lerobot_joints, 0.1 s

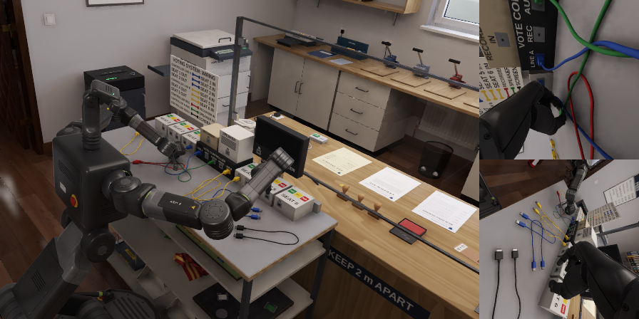R joints 102 69 -76 77 122 -87 -84, 502 -401 1072, 34 0 -94, 0 100 0, 21, tips 15 22 124, 15 72 125, 7 44 75, -10 40 66, -21 39 59. L joints 100 35 -118 103 36 -88 59, 554 278 872, 6 72 -69, -100 8 0, 0, tips 15 -36 122, 16 -58 124, 7 -44 65, -10 -42 58, -21 -41 52. Torso joints 251. Base. Camera -513 -1277 1941, 62 62 -49, 74 -67 9
{"right_j1.pos": 102.3, "right_j2.pos": 68.8, "right_j3.pos": -76.1, "right_j4.pos": 76.6, "right_j5.pos": 121.8, "right_j6.pos": -87.1, "right_j7.pos": -83.6, "right_grip.pos": 22, "right_thumb_x.pos": 15.3, "right_thumb_y.pos": 21.8, "right_thumb_z.pos": 124.0, "right_index_x.pos": 15.2, "right_index_y.pos": 71.8, "right_index_z.pos": 125.1, "right_middle_x.pos": 6.6, "right_middle_y.pos": 43.9, "right_middle_z.pos": 74.5, "right_ring_x.pos": -10.2, "right_ring_y.pos": 40.4, "right_ring_z.pos": 65.6, "right_little_x.pos": -21.1, "right_little_y.pos": 39.4, "right_little_z.pos": 59.2, "left_j1.pos": 100.3, "left_j2.pos": 35.5, "left_j3.pos": -118.4, "left_j4.pos": 102.6, "left_j5.pos": 35.6, "left_j6.pos": -88.0, "left_j7.pos": 59.1, "left_grip.pos": 0, "left_thumb_x.pos": 15.2, "left_thumb_y.pos": -36.3, "left_thumb_z.pos": 122.5, "left_index_x.pos": 16.2, "left_index_y.pos": -58.4, "left_index_z.pos": 123.8, "left_middle_x.pos": 6.6, "left_middle_y.pos": -44.0, "left_middle_z.pos": 65.4, "left_ring_x.pos": -10.0, "left_ring_y.pos": -41.6, "left_ring_z.pos": 57.9, "left_little_x.pos": -21.4, "left_little_y.pos": -40.6, "left_little_z.pos": 52.4, "t1.pos": 251.3, "forward.pos": 0.0, "left.pos": 0.0, "turn_left.pos": 0.0}

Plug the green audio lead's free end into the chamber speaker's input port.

{"right_j1.pos": 102.3, "right_j2.pos": 68.8, "right_j3.pos": -76.1, "right_j4.pos": 76.6, "right_j5.pos": 121.8, "right_j6.pos": -87.1, "right_j7.pos": -83.5, "right_grip.pos": 21, "right_thumb_x.pos": 15.2, "right_thumb_y.pos": 21.9, "right_thumb_z.pos": 124.0, "right_index_x.pos": 15.1, "right_index_y.pos": 71.6, "right_index_z.pos": 125.0, "right_middle_x.pos": 6.6, "right_middle_y.pos": 44.0, "right_middle_z.pos": 74.7, "right_ring_x.pos": -10.2, "right_ring_y.pos": 40.4, "right_ring_z.pos": 65.2, "right_little_x.pos": -21.4, "right_little_y.pos": 39.5, "right_little_z.pos": 58.5, "left_j1.pos": 100.3, "left_j2.pos": 35.5, "left_j3.pos": -118.4, "left_j4.pos": 102.6, "left_j5.pos": 35.7, "left_j6.pos": -87.9, "left_j7.pos": 59.0, "left_grip.pos": 0, "left_thumb_x.pos": 16.2, "left_thumb_y.pos": -48.3, "left_thumb_z.pos": 118.4, "left_index_x.pos": 18.1, "left_index_y.pos": -46.4, "left_index_z.pos": 119.8, "left_middle_x.pos": 6.6, "left_middle_y.pos": -44.0, "left_middle_z.pos": 62.8, "left_ring_x.pos": -10.1, "left_ring_y.pos": -41.8, "left_ring_z.pos": 57.0, "left_little_x.pos": -21.4, "left_little_y.pos": -41.6, "left_little_z.pos": 50.7, "t1.pos": 251.2, "forward.pos": 0.2, "left.pos": 0.1, "turn_left.pos": 0.0}
